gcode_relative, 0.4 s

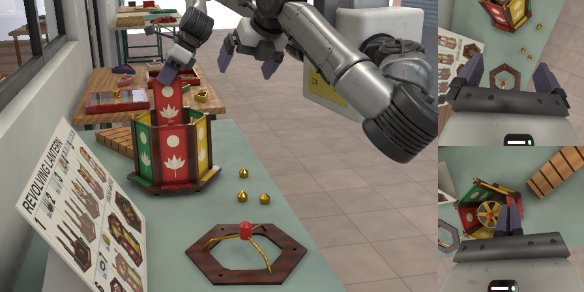R 508 -156 264, 55 -10 -83, -18 -98 0, 3. L 402 194 350, 23 -54 -81, -97 -4 -24, 94. Base. Camera 768 1149 548, -28 -90 -35, -95 31 -3

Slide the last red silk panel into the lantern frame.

T1 G91 G1 X0.2 Y0.1 Z-62.5 A0.0 B0.0 C0.0 S0.0
